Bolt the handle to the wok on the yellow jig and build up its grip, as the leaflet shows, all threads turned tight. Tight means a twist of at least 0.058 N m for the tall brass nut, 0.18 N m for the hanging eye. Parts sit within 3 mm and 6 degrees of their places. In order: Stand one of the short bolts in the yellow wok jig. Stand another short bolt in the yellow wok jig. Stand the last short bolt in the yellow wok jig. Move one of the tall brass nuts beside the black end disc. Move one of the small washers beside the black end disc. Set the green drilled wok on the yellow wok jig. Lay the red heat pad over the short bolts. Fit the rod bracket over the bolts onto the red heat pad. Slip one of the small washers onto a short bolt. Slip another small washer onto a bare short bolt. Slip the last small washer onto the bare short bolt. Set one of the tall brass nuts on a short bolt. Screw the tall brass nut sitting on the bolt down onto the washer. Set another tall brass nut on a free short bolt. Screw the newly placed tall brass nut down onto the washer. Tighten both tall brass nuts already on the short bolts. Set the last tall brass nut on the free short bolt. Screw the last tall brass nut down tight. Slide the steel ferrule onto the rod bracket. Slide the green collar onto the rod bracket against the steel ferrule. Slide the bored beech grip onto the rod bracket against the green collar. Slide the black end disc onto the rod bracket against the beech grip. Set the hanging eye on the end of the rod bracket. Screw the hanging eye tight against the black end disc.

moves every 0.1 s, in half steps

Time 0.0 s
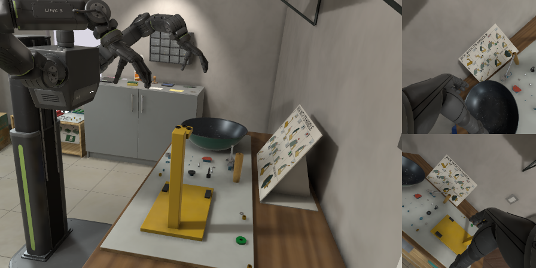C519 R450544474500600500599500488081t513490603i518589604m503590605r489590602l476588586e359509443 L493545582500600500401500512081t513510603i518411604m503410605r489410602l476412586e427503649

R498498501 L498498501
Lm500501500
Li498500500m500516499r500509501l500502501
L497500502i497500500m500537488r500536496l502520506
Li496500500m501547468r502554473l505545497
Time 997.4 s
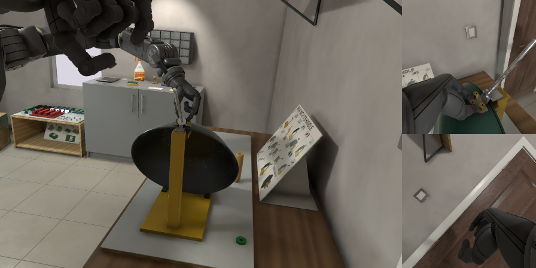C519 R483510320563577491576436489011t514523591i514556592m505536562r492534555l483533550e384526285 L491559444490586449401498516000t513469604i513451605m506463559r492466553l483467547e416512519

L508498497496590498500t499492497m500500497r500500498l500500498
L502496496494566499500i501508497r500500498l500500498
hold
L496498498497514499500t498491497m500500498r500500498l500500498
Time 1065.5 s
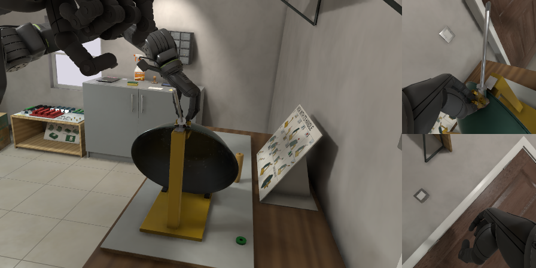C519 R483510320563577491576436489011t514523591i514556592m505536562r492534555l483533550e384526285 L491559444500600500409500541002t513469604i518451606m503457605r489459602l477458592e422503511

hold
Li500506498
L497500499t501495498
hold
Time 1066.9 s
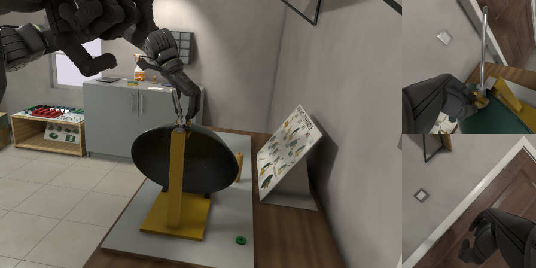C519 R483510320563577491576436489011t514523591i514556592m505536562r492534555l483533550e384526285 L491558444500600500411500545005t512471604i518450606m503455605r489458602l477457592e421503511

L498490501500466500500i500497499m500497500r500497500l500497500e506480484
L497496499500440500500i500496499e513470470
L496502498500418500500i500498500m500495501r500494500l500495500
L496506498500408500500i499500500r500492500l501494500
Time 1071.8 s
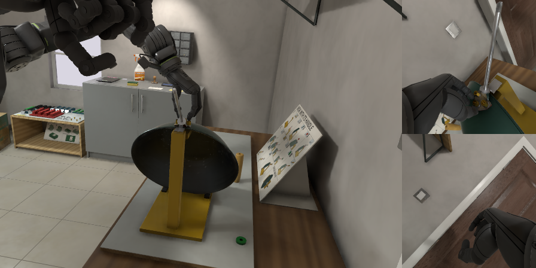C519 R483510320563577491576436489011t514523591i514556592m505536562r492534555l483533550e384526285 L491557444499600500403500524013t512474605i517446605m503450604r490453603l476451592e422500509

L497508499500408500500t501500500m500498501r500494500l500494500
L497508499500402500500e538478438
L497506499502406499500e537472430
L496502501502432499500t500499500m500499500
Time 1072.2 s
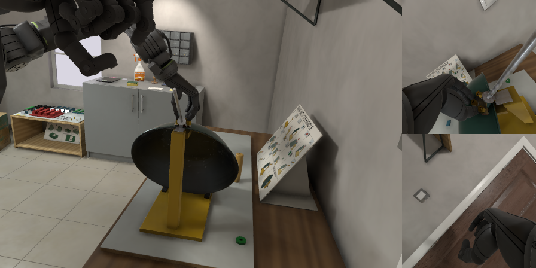C519 R483510320563577491576436489011t514523591i514556592m505536562r492534555l483533550e384526285 L491558443499600500405499470013t512474605i517448605m503449605r490448603l476446592e427497501

L496500501502462499500
hold
Lt502500500
hold
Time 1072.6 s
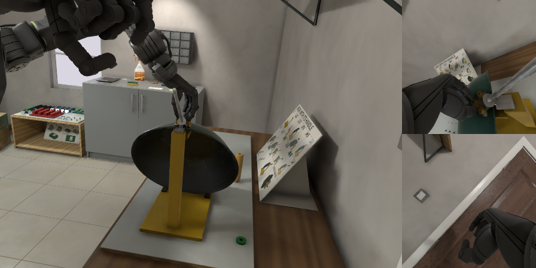C519 R483510320563577491576436489011t514523591i514556592m505536562r492534555l483533550e384526285 L491558444500600500408500460012t511472605i517448605m503448605r490448603l476446592e429496497

Lt502501500
L498500501500518500500t501495500i500505500m500505500r500506500l501506500
L500502500500552500500
L498502501500564500500t501495500i500506500r500506500l500506500
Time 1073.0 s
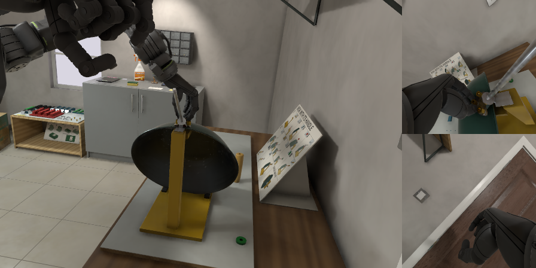C519 R483510320563577491576436489011t514523591i514556592m505536562r492534555l483533550e384526285 L491559443499600500403499475006t512470605i517450606m503452605r490452603l477451592e428497499

L497500502499548498500t501500499i500501499m500505500r500506499l500506500e484512530
L497500502499534498500m500505500
L497500499500538500500m500505500
L499498498500550500500t500494499i500505499m500499500r500503500l500503499
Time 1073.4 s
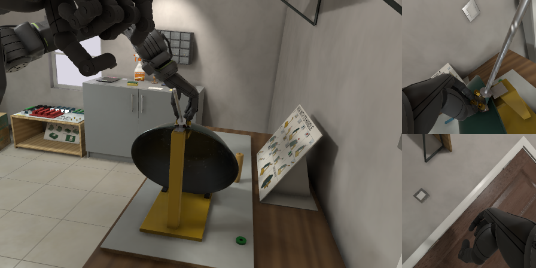C519 R483510320563577491576436489011t514523591i514556592m505536562r492534555l483533550e384526285 L491559443500600500400500497005t512471604i517450605m503457605r490457602l477456592e425499504

L500498500500558500500t501489498i500508499m501499499
L499498503499562498500l500501500
L499498503499564498500i500508498e488518522
L498498501499552498500t501495498i500507497m500499500
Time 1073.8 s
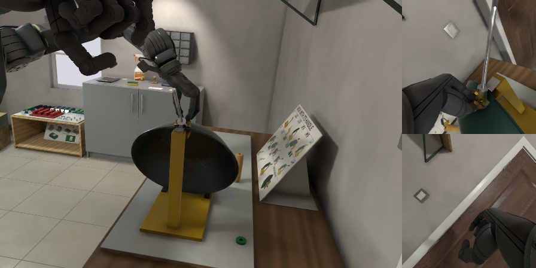C519 R483510320563577491576436489011t514523591i514556592m505536562r492534555l483533550e384526285 L491559444500600500405500532002t512468605i518451607m504456604r490459602l476457592e422502510

L499498498500532500500t501497499i500506498
L498500497500514500500t501496499
hold
Lt501494498
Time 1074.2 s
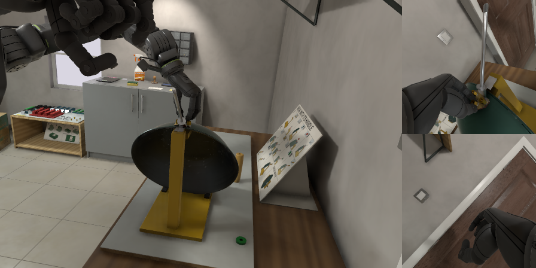C519 R483510320563577491576436489011t514523591i514556592m505536562r492534555l483533550e385526285 L492559444500600500411500545003t512470605i518452606m504455604r490459602l477457592e422503511

Lt501492497
L497500499t501494498i499503499
L497498499t500498500i500501500
Lt500501500i500499500r500499500l500499500
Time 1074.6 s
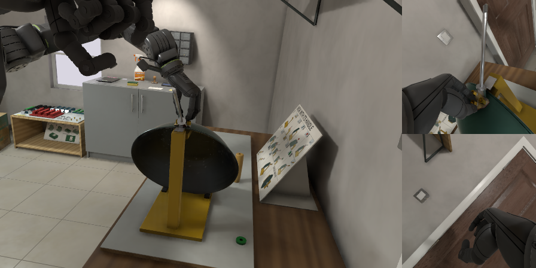C519 R483510320563577491576436489011t514523591i514556592m505536562r492534555l483533550e384526285 L491559443500600500411500545004t512470605i518452606m504455604r490459602l477457592e422503511

L498494501t500502500m500498500r500498500l500498500
L497492502t500502500i500498500m500497500r500497500l500497500
L497488502500498500500t500502500i500497500m500496500r500497500l500497500
L497488502500490500500t501504500i500495500m500496500r500496500l500496500
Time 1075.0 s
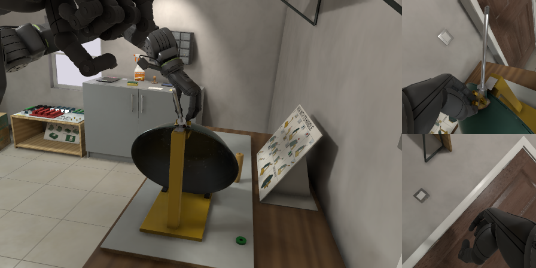C519 R483510320563577491576436489011t514523591i514556592m505536562r492534555l483533550e384526285 L491558444500600500410500544009t512473605i518450606m504452604r490456602l477454592e421503511

L497490499500466500500i500495500
L497496499500440500500t500502500r500496500l500496500
L496504498500418500500i500499500r500495500l500496500e523470458
L496508498500408500500t500499500i500501500m500499501r500494500l500494500
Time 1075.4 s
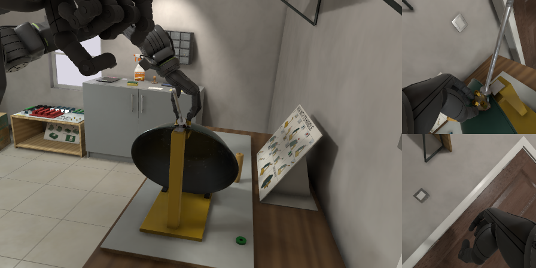C519 R483510320563577491576436489011t514523591i514556592m505536562r492534555l483533550e384526285 L491557444499600500402499518015t512475605i518446606m504450604r490452602l477450592e423500508

L497506499500402500500t500498500
L496506501502406499500i500502500e537474432
L496504501502432499500i500501499m500499500
hold
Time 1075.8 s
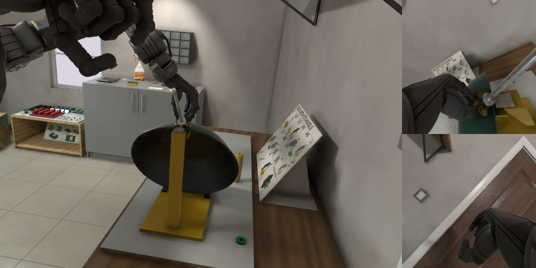C519 R483510320563577491576436489011t514523591i514556592m505536562r492534555l483533550e384526285 L491559443500600500407500463012t511473605i518448605m504448605r490448602l476446592e428496498

L498500501500486500500t501500500
Lt502500500
L498498501
Lt503500499
L497500499t502494500i500504500m500505500r500504500l500506500
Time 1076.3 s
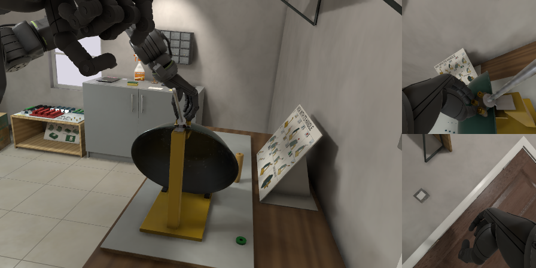C519 R483510320563577491576436489011t514523591i514556592m505536562r492534555l483533550e384526285 L491559444500600500408500460012t512472604i518448605m504448605r490448602l476446592e429495497

Lt501495500
Lt501497500i500504500m500505500r500505500l501506500
Lt500502500i500499500m500505500r500505500l501506500
L498500501500514500500t500502500m500505500r500505500
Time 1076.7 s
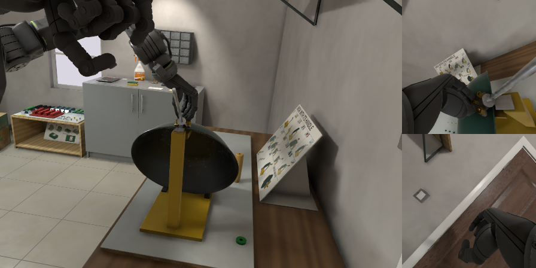C519 R483510320563577491576436489011t514523591i514556592m505536562r492534555l483533550e384526285 L491559443500600500408500460005t512470604i518450606m504454605r490453602l477453592e429495497

L498500501500536500500t500499500i500502500m500501500r500505500
L498500501500558500500t501494498i499505499m500499499r500503500
L498500501500570500500e477518544
L498500501499574498500t501495499r500501500l500501500
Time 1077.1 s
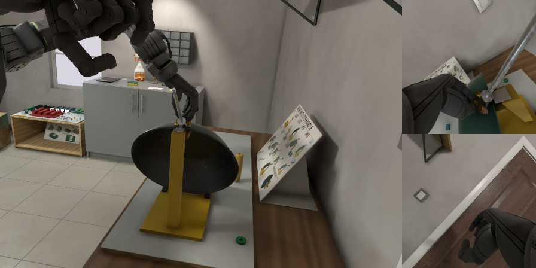C519 R483510320563577491576436489011t514523591i514556592m505536562r492534555l483533550e384526285 L491559443499600500401499486004t513469604i517450606m504455605r490458602l477456592e426498502

L498500501499574498500t500496499
L498498501499574498500m500501500
L499498503500574500500t500495498i500505498e484522530
L499498503499560498500t501496499
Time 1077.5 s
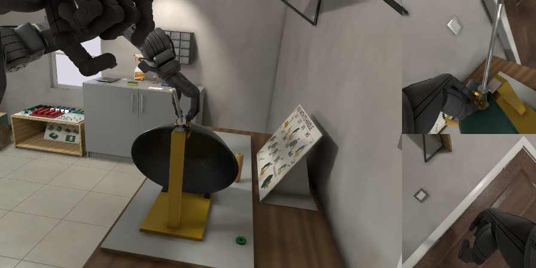C519 R483510320563577491576436489011t514523591i514556592m505536562r492534555l483533550e384526285 L491559443499600501404499530003t512469604i517450606m504455604r490458602l477457592e423502509

L500498500499538498500i500504499
hold
Lt500496499
Lt500494498i501504499
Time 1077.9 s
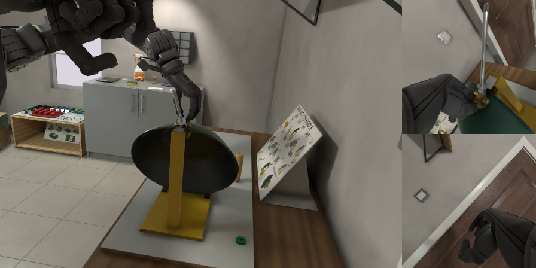C519 R483510321563577491576436489011t514523591i514556592m505536562r492534555l483533550e384526285 L492559444500600500411500545004t513469604i517450606m504456604r490458602l477457592e422503511

hold
Lt500495498
L496498498t500498500i500501500
Lt500501500i499499500m500499500r500499500l500499500
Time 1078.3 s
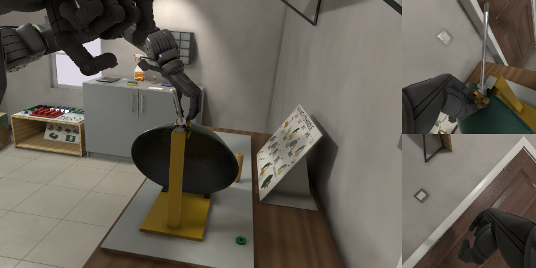C519 R483510321563577491576436489011t514523591i514556592m505536562r492534555l483533550e385526285 L492559444500600500411500545004t512470604i518451606m504456604r490458602l477457592e422503511

L494494499t500502500i499498500m500498500r500498500l500498500
L496488501t500502500i500497500m500497500r500497500l500497500
L496486501500494500500t500502500i500496500m500497500r500497500l500497500
L498486501500484500500t500502500r500497500l500497500
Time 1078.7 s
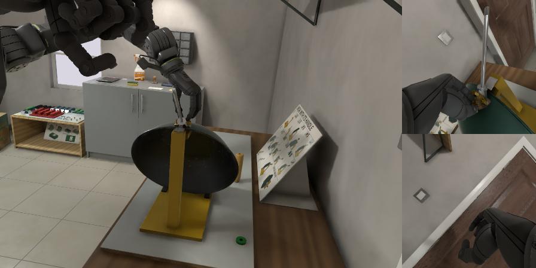C519 R483510320563577491576436489011t514523591i514556592m505536562r492534555l483533550e384526285 L491558444500600500411500545008t512472605i517449606m504453604r490456602l477454592e421503511

L497490499501456502500i500497500
L497492499501426502500i500501500m500497501r500494500l500494500e518466462
L496496498500402500500i501502500m500497501r500494500l500494500e527458446
L496498498501394497500m500497501
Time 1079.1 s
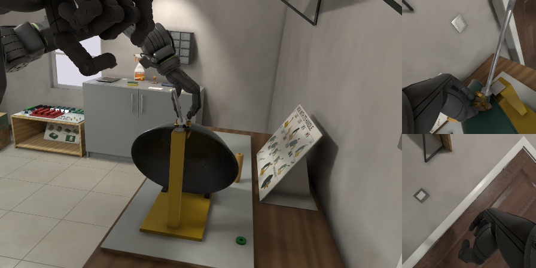C519 R483510320563577491576436489011t514523591i514556592m505536562r492534555l483533550e384526285 L491556444499600500401499511012t512473605i517447606m504450605r490450602l477449592e423498506

L497502499501404497500
L496506501502424499500r500499500
L497510502502452499500
L497512502
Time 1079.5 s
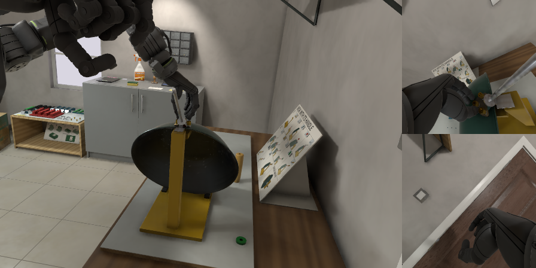C519 R483510320563577491576436489011t514523591i514556592m505536562r492534555l483533550e384526285 L491557443500600500407500464012t512473604i518448605m504449605r489448602l477446592e428495498

L497508502500492500500
hold
Lt501501500
hold
Lt502501501
L498500501
L498500501500512500500t502502501e497498502
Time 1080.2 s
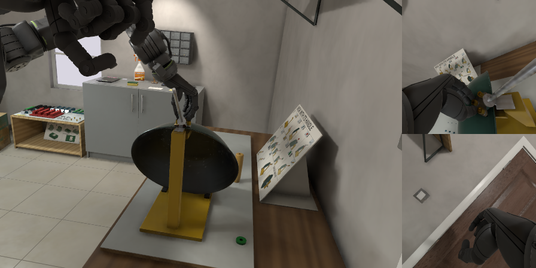C519 R483510320563577491576436489011t514523591i514556592m505536562r492534555l483533550e384526285 L491558444500600500408500460011t512472604i518448605m504449605r489448602l477446592e429495497

L499500498500534500500
L499500498500540500500t502502500
L498500501500530500500
Lt502503500
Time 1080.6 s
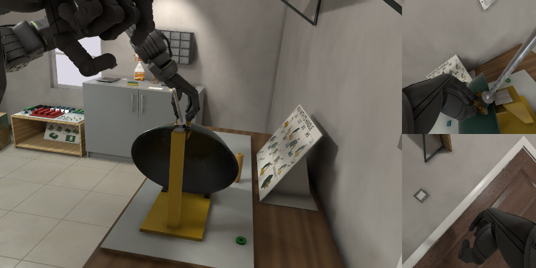C519 R483510320563577491576436489011t514523591i514556592m505536562r492534555l483533550e384526285 L491559443499600500403499478012t513473604i518448605m504449605r489448602l477446592e427496500

hold
hold
hold
L497500499499522498500t500498500i500503500m500503500r500503500l500503500
